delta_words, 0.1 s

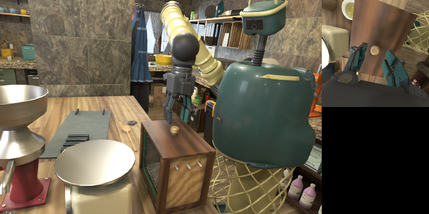R 75 255 630, 0 100 0, 95 0 33, 52. Base. Camera 557, 3 34 94, 100 -8 0

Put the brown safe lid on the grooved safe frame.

R left 1 up 42 near 1 tipaway 0 B500500500
